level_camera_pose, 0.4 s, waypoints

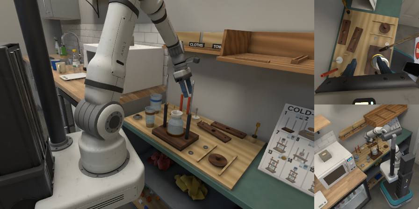R 167 276 795, 34 92 -20, -49 0 -87, 61. Base. Camera 520, 1 40 92, 100 -4 0
R542569449534592480451500413061 B500500500

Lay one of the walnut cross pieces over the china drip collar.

R561601468530589466424500435061
